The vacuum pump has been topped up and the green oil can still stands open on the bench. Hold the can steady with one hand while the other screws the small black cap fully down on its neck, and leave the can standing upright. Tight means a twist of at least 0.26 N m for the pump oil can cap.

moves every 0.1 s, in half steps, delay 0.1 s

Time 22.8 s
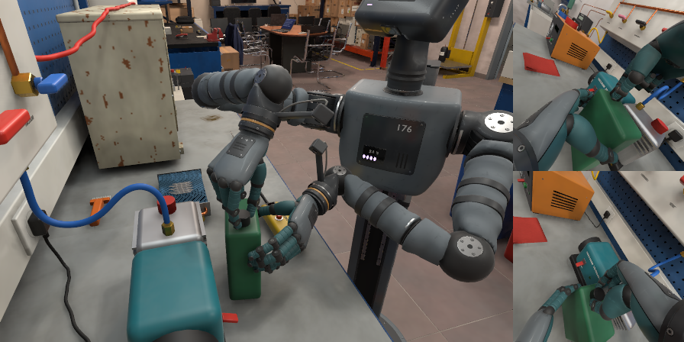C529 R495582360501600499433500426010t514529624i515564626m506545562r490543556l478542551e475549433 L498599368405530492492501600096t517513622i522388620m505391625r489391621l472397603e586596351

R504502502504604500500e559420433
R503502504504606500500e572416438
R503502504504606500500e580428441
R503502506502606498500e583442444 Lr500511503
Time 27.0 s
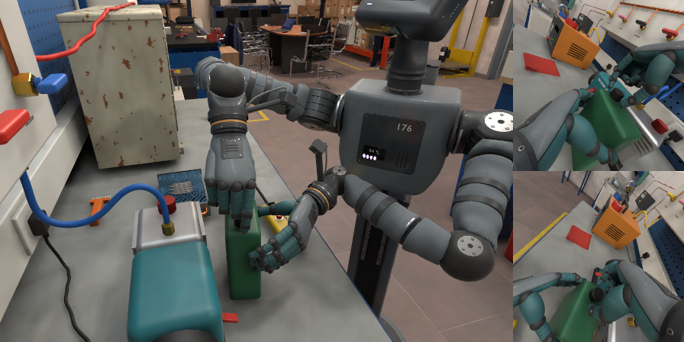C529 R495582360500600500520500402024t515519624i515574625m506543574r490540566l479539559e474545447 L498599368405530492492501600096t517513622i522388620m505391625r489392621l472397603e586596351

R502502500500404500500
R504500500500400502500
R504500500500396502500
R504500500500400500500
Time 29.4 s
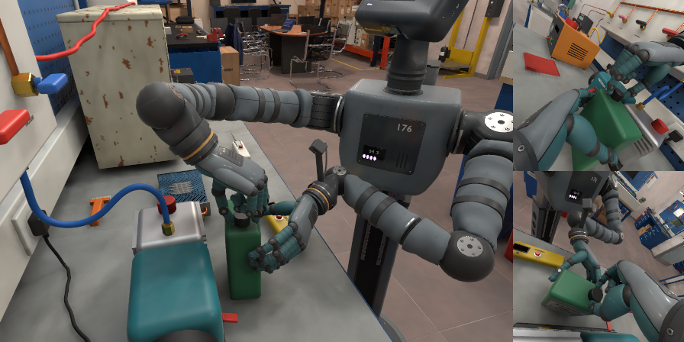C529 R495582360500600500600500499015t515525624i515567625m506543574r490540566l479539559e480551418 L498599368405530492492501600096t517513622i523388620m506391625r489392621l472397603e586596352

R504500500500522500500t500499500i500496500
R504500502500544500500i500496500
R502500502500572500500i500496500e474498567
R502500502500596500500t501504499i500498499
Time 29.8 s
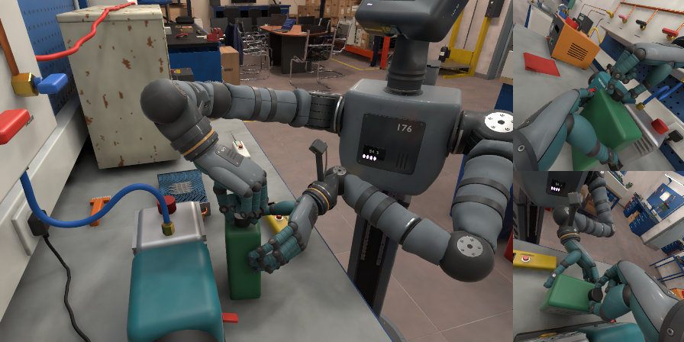C529 R495582360500600500597500475014t515524624i515564625m506543574r490540566l479539559e477551423 L498599368405530492492501600096t517513622i523388620m506391625r489392621l472397603e586596352

R502500502500602500500t501511498i501492497m500500498r500500498l500500499
R500500500498600500500t502517496i502486495m500500497r500500497l500500497e491488577
R500498500498596500500t501517496i502484495
R500498500500592500500i502484495m500500497r500500497l501501497
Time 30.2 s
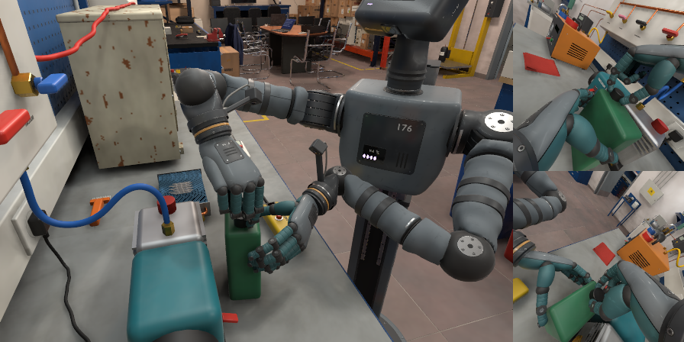C529 R495583361500600500552500415010t515528624i516563625m506544572r490540564l479539557e473549441 L498599368405530492492501600096t517513622i523388620m506391625r489392621l472397603e586596352

R500498500500588500500t501514496m500500497r500500497l501501498e505478525
R500498502500588502500i503483494m500500497l501501498 Lt494484502i498512504m500515502r499511503
R500498502500590502500m500500497r500500497l500500498
R500498502500592500500e518456472
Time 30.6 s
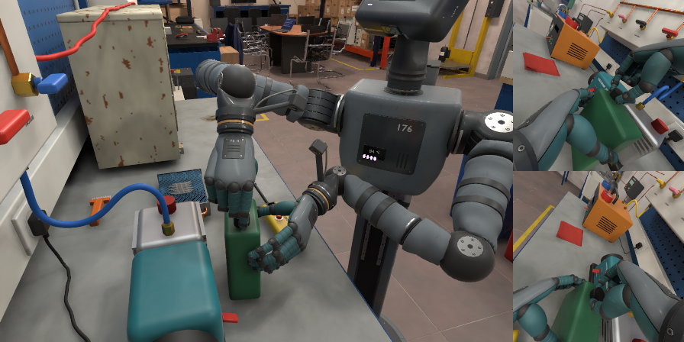C529 R495583360500600500487500401009t515529624i516564625m507544568r490540561l479540555e474545447 L498599368405530492492501600096t517513622i523388620m506391625r489391621l472397603e586596352

R500500504500596500500i502483495m500500497r500501497l500500498
R502500504502600500500
R502498504502604500500m500500497r500501498l500501498e544446421
R501500506502606500500e556446416
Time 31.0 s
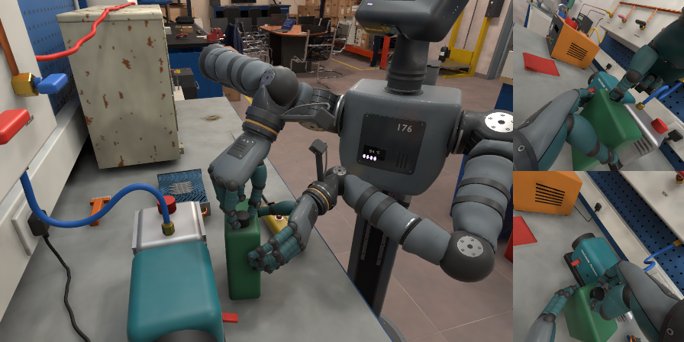C529 R495583360501600499424500435009t515530623i516565626m507544565r490541558l479540553e479535438 L498599368405530492492501600096t517513622i522388620m506391625r489391621l472397603e586596352

R503500506504606500500t502512497m500501498r499501498
R503500506504608500500e561476415
R505500507504608500500e564482421
R507500507504606500500e561490429
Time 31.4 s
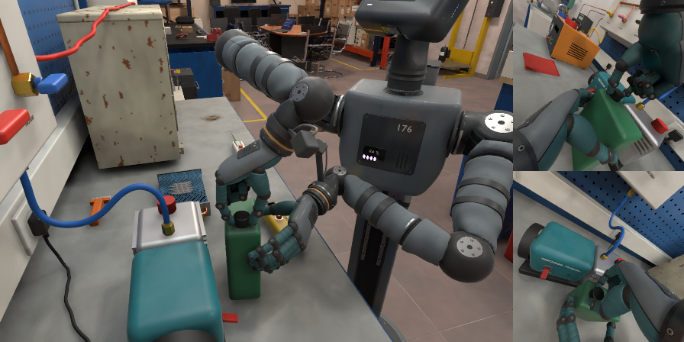C529 R494583360500600499401500512010t517529624i517564626m507545563r490542556l478541551e491526421 L498599368405530492492501600096t517513622i522388620m506391625r489392621l472397603e586596352

R507500507502606498500i501483494r500502499l500501499e552504434
R507500505502606498500e544518439
R507502505502602498500e545518445
R507502505502584498500t498514496e547508457
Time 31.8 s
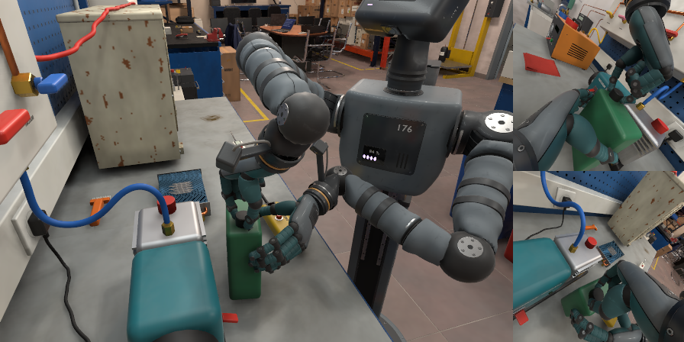C529 R494583360499600499440500580010t517528624i515563625m507545563r490543555l478542551e502526407 L498599368405530492492501600096t517513622i522388620m506391625r489392621l472397603e586596352

R508500503502562498500e542504467
R510498501500534498500e527504479
Re511504491
hold
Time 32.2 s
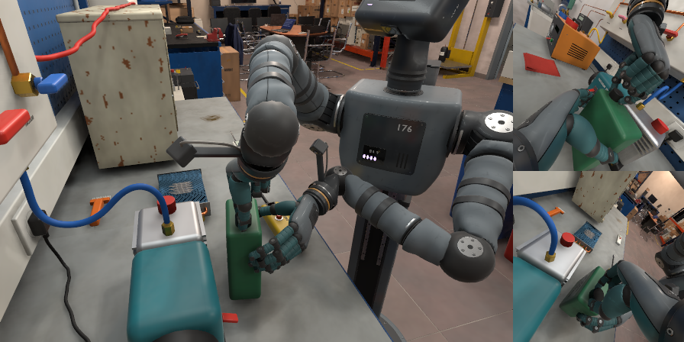C529 R494583361498600500475500597010t517528624i515563625m507545563r490543555l478542550e510526400 L498599368405530492492501600096t517513622i522388620m506391625r489392621l472397603e586596352

R508500501500500496500 Li500512504m499515502r500511503
hold
R502500502500500500500
hold
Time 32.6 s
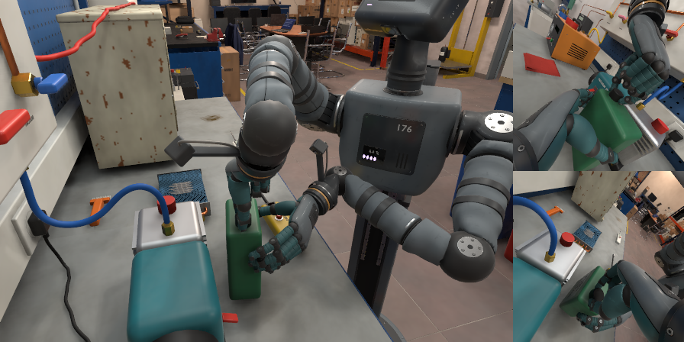C529 R494583361499600499476500597010t517528624i515563625m507545563r490543555l478542550e510527400 L498599368405530492492501600096t517513622i523388620m506391625r489391621l472397603e586596351

R506498501
hold
R504500502500500500500
Rt498515495
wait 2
R504498500
R508498501t499508498i501492498
